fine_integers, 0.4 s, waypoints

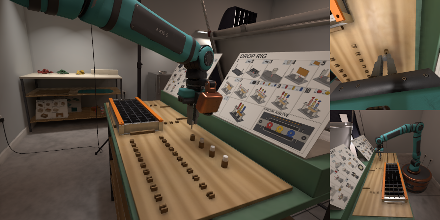R 731 102 87, 0 0 -100, 99 -17 0, 12. Camera 314 -360 299, 52 81 -27, 85 -53 5
73113,10188,8736,24009,20215,15,1210

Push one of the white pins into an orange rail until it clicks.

69385,26128,11889,24003,20245,14,0
